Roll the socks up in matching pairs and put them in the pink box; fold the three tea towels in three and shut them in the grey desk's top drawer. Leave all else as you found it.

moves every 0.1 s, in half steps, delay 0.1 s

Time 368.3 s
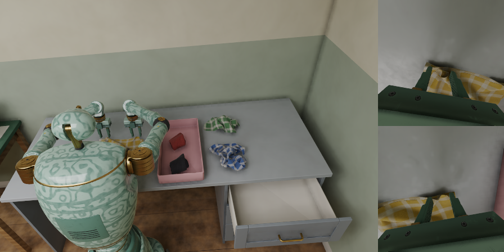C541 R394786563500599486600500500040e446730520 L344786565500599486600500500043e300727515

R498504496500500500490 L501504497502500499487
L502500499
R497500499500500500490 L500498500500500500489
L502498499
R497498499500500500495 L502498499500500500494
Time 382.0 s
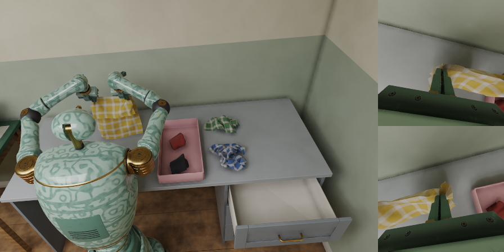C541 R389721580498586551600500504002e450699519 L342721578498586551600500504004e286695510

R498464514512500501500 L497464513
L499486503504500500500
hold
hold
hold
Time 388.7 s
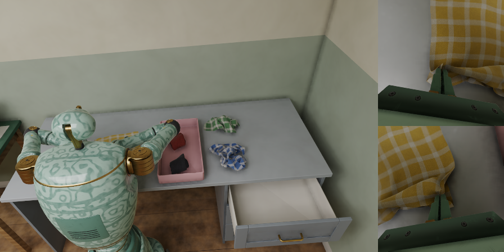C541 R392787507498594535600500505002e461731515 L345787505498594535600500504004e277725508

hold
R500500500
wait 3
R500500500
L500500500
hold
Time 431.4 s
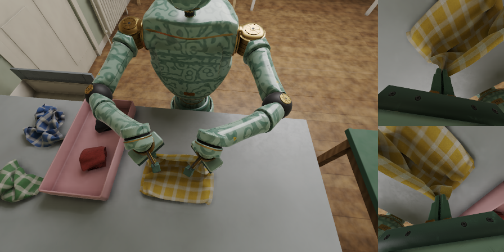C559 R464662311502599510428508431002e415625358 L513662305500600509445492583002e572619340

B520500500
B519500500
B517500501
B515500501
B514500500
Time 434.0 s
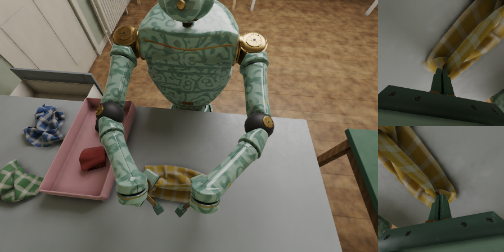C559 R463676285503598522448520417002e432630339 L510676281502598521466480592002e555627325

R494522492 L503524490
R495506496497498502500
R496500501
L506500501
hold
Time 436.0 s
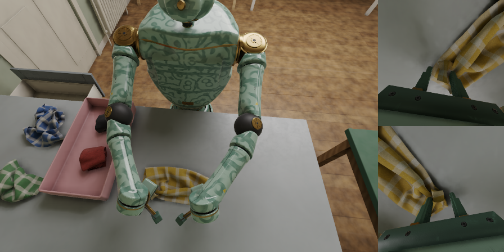C559 R460683280501598518444515419046e435630339 L511683275503598517462485591046e551628325

R496466505492522506500 L503466505493478497500
R495474506493528505500 L505474504493472497500
R495482506495534503500 L505482504493466497500
R495486506494536502500 L506486505493464497500
R495486506494536502500 L506486505494464499500
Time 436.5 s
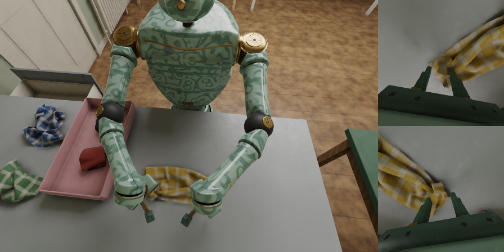C559 R459676281500599512425508434046e426630340 L512676276503599511440493580046e559626325

R496486508494536502500 L506486505494466499500
R495486506495536503500 L508486504494466499500
R495486506495536503500 L508484504493464497500
R495486506494536502500 L508484504493464497500
R493486507494536502500 L506486505494464499500
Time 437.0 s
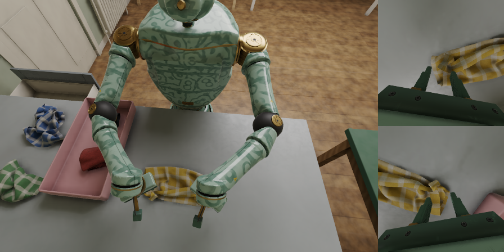C559 R458673282500600507409503459046e421629341 L514673277501600506420497560046e564625324

R493486507494536502500 L505486504494464499500
R495486506495536503500 L508486504494464499500
R495488506495534503500 L508486504496468498500
R496490505497522502500 L505492504496480498500
L501496502
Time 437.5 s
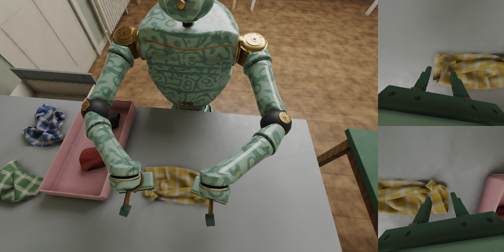C559 R456670284499600502400499490046e416627342 L516670278501600502405501532046e569622324

hold
hold
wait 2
L500498500
hold
hold
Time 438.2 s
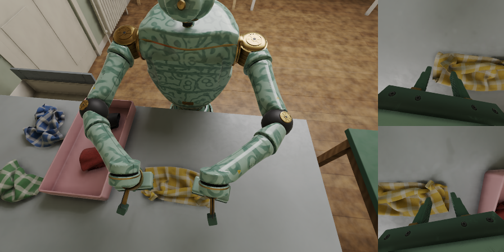C559 R456669284499600501400499494046e415627342 L516669278502600501404502528046e569621324

hold
R509506496499506498497 L495504506500486500497
R516512491499514498496 L490512510498472501500
R522516489499516498500 L488516511500466503500
R521514488497516500500 L491516511500466503497
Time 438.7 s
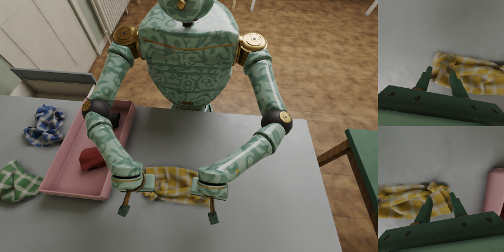C559 R458671283500600501400500500042e417627341 L514671279501600500401501516043e569621324

R521514488497516500500 L489514513498466501500
R517514490497514500500 L488514511498468501500
R513508493497508500497 L493510507500480500500
hold
hold
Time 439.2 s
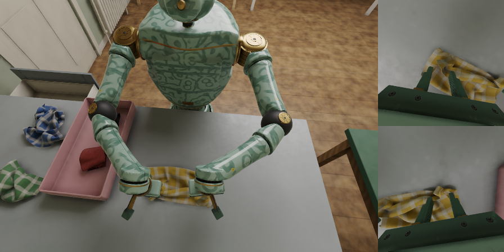C559 R462675280500600500401500511039e422628340 L512675281500600500400500492040e570622325

hold
R499514498500502500500 L500508500498498501500
R498528494500504500500 L500520500498494501500
R498534494502506499497 L503526500500492500500
R497534492 L503526500500494500500
R497534492500504500500 L501524502500494500500
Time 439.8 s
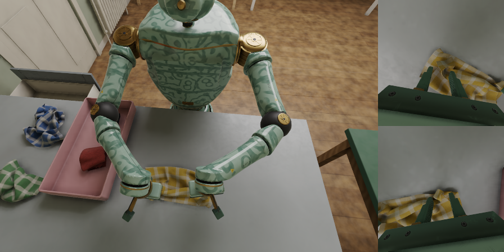C559 R462679279500600500401500513036e424630340 L512678281500600500401500488040e570624325

R498530494498506501500 L500524500500494500500
R498518497 L500514500
hold
R500500500 L501498502498500501500
R501500502499500498491 L501498502498500501490
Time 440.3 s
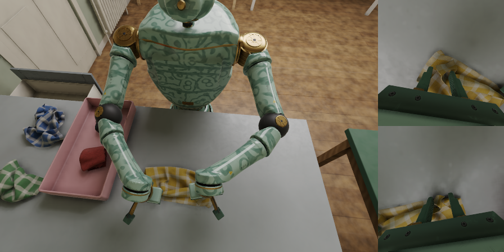C559 R462685277500600500401500516036e426633341 L512683280500600500401500485040e569627325

hold
R498498501
hold
R501498502500500500491 L500500500500500500490
hold
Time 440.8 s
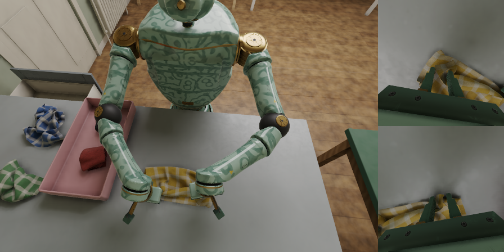C559 R462686277501600500401501516018e425633341 L513683280500600500401499485020e570627325

hold
L500498503
hold
L501498502
hold
hold
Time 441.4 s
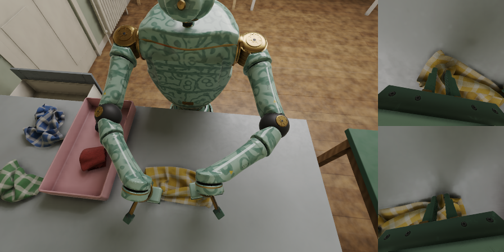C559 R462686278501600500401501516018e425633341 L513683280500600500401499485020e570627325

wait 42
R500498500500500500491 L500498500500500500490
hold
hold
hold
R500498503500500500495 L500498503500500500495
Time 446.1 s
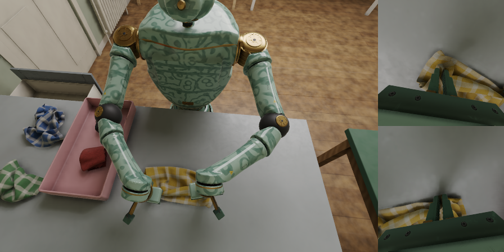C559 R462686277501600500401501516008e426633341 L513683280500600500401500485010e570627325

L500500503500500500495
hold
hold
hold
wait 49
R497472507497502502500 L502476499497500500500
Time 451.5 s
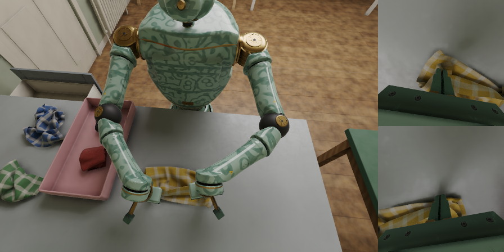C559 R462685278501600500401501516002e425633341 L512683280500600500401500485003e570627325

R495446513494504502500 L503454498494500499500
R493430517493504500500 L505442497493500500500
R491430519493504500500 L503442498493500500500
R495424521488504501500 L503432505487502499500e520472500
R496418525484506502500e456472507 L504420512483504500500
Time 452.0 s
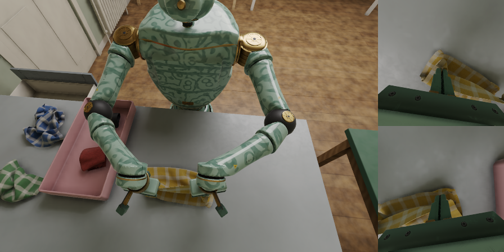C559 R460671281500600494402501519002e418628341 L513671280500600494401499485003e572621325

R498412528480506502500 L504414519478506501500
R498412528478504501500 L504414519478506501500
R498410528480504502500 L506414518478504501500
R497410530480506502500 L504412519481504501500
R498412531481506501500 L504412519481504501500
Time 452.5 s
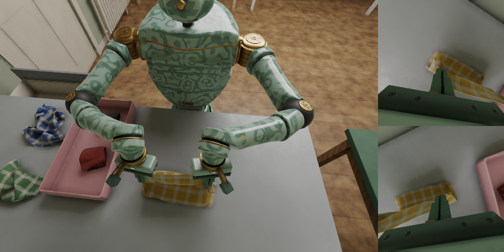C559 R460647288497596473403504524002e405616344 L514647285497596474401495490004e581608326

R497412530481504501500e475448510 L506412518480504500500
R495410528480504502500e481446511 L506412518478506501500
R497410530480506502500e482442513 L505412521478506501500
R498412536481504501500 L505414528481502501500
R500418542484502502500 L507418537484500499500
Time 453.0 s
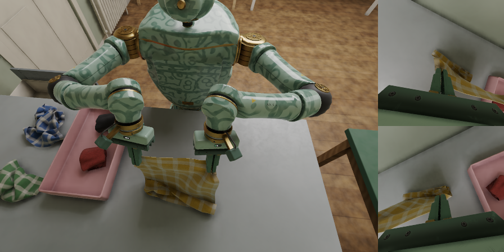C559 R460625296495590457404508526002e400602347 L515624291494590457400491495004e586595329

R501418543485500503500 L508420541484500499500
R503418545485500503500 L508420546484500499500e512444521
R501418546484500502500 L508420546486500500500e509448523
R501418546484500502500 L507420544486500500500
R501420546485500503500e501438526 L507420544484500499500
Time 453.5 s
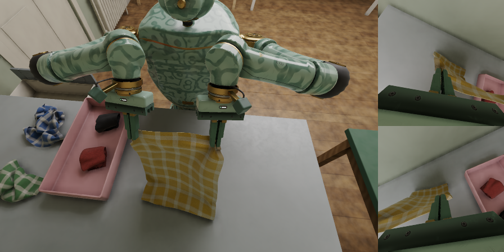C559 R461604308494583444404510525002e398584353 L516604302493583444401489497004e589581335

R503418545485500503500 L509418543483500500500
R503418545485500503500 L509418543484500502500
R501416546484502502500e499424550 L508418546486500500500
R502416548484502502500 L507420547484500499500
R502416548485500503500 L505420545484498499490
